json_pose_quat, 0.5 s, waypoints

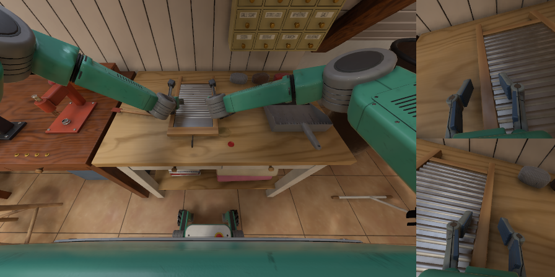R 671 -32 32, 82 1 -57, 1 -100 0, 50. L 669 166 32, 82 1 -57, 1 -100 0, 50. Base. Head 0 55. Camera 117 1 496, 57 0 -82, 0 -100 0
{"right": {"position": [0.671, -0.032, 0.032], "rotation": [0.003, -0.886, -0.004, -0.464], "gripper": 0.050}, "left": {"position": [0.669, 0.166, 0.032], "rotation": [0.002, -0.886, -0.007, -0.464], "gripper": 0.050}, "base": [0.000, 0.000, 0.000], "head": [0.001, 0.959]}

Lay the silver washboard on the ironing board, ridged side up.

{"right": {"position": [0.664, -0.032, 0.029], "rotation": [0.001, -0.888, -0.005, -0.460], "gripper": 0.000}, "left": {"position": [0.662, 0.166, 0.029], "rotation": [0.001, -0.886, -0.006, -0.463], "gripper": 0.000}}
